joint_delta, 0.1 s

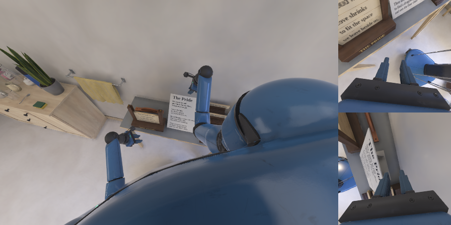R joints 31 21 107 13 -111 106, 533 -435 348, 35 3 -94, 71 -66 24, 28. L joints -9 0 94 31 -87 103, 441 40 151, 3 -53 -85, -100 -5 0, 32. Torso joints 832. Base. Camera 92 -32 963, 47 -24 -85, -46 -89 0

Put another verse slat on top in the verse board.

R560505462509522437500 B500500500
